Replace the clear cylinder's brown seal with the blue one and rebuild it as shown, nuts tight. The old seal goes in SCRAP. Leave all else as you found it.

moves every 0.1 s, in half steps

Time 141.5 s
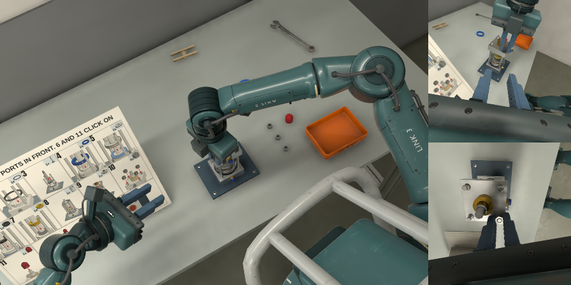C561 R479720358500600500569500427013e553654362 L449700331559547565574500433028e405682221

hold
R500500500500490500500
R500500500500450500500
R500500500500408500500
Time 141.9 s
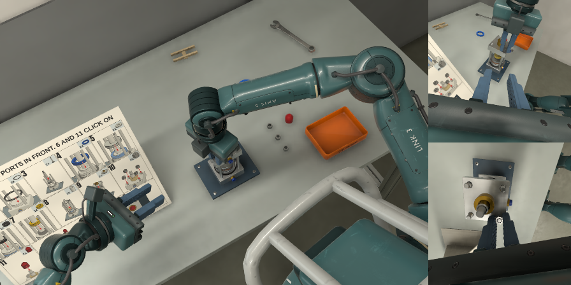C561 R479720358500600500573500432012e554655362 L449700331559547565574500433028e405682221

R500500500500386500500
R500500500502378499500e502514506
R499500503502378499500
R498500501500378500500
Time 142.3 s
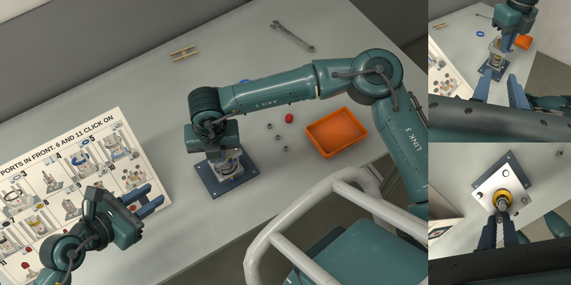C561 R479720358500600500599500517012e554659364 L449700331559547565574500433028e405682221

R498500501500378500500
R498500501501380502500
R498500501501378502500
R498500501501378502500
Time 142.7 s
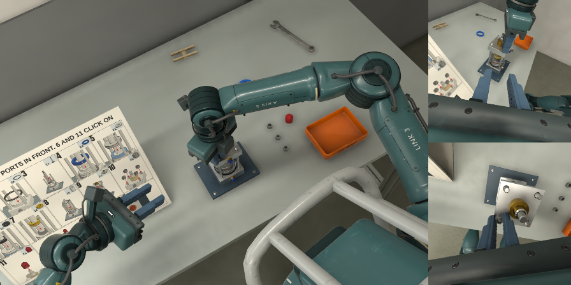C561 R480720358501600500550500586012e554663365 L449700331559547565574500433028e405682221

R498500501501378502500
R497500499501378502500
R497500499501378502500e498504501
R497500499501378502500
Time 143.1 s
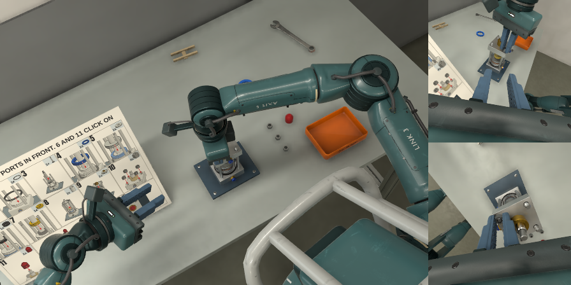C561 R480719358500600500467500594012e554665366 L449700331559547565574500433028e405682221

R497500499502376499500
R497500499502378499500
R497500499500378500500
R497500497500378500500
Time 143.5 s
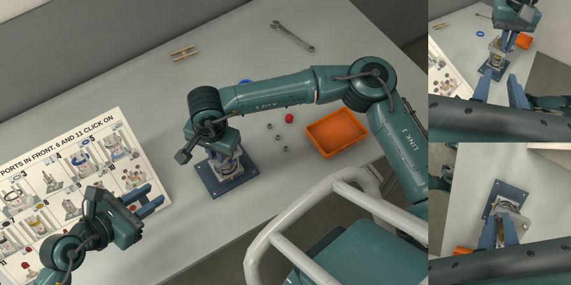C561 R479719359501600500411500545012e553667366 L449700331559547565574500433028e405682221

R499500496500378500500
R499500496500378500500
R499500498500376500500
R499500498500378500500
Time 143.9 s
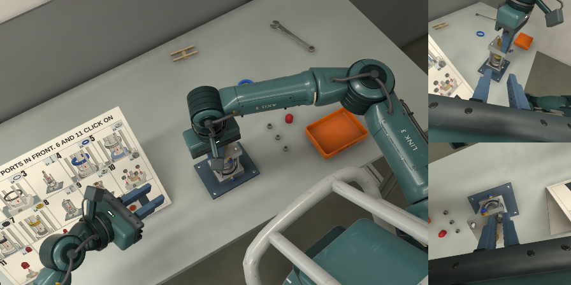C561 R479719359500600500413500451012e553670366 L449700331559547565574500433028e405682221

R499500498500378500500
R499500498500386500500
R501500497500426500500
hold
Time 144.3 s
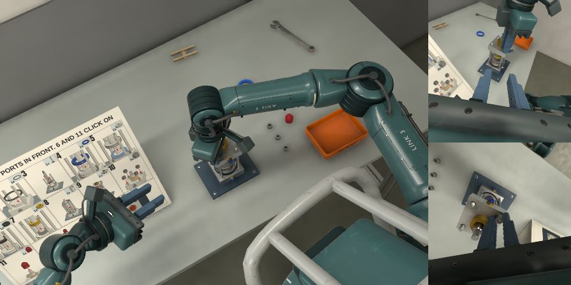C561 R479719358500600500470500405012e553672367 L449700331559547565574500433028e405682221

R501500497500496500500
hold
R501500497500500500515
R501500497500500500506
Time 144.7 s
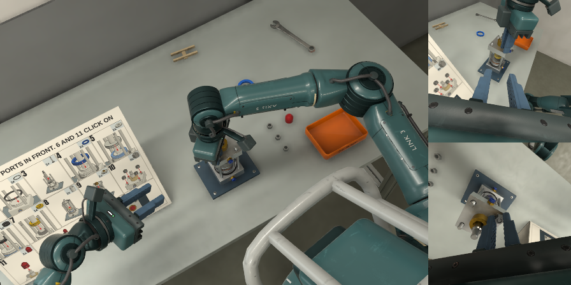C561 R479719358500600500472500404014e553672367 L449700331559547565574500433028e405682221

hold
hold
R501498502500502500500
R500488500500510500500
R500480500500526500500
